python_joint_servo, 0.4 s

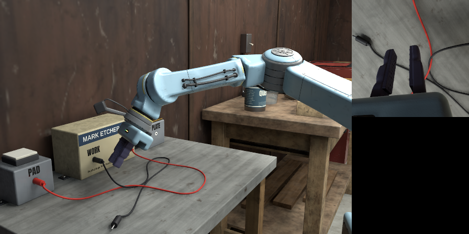R joints -128 -73 -98 92 126 -54 6, 692 -44 96, 44 40 -80, 68 -74 0, 21. Torso joints 516. Base. Camera 366 652 372, 24 -94 -23, -97 -25 -1
arm.servo_j([-2.226, -1.270, -1.703, 1.597, 2.200, -0.937, 0.108])
arm.gripper.move(0.021)
torso.move(0.516)
base.move(0.000, 0.000, 0.000)

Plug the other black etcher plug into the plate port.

arm.servo_j([-2.284, -1.344, -1.632, 1.557, 2.464, -1.137, -0.325])
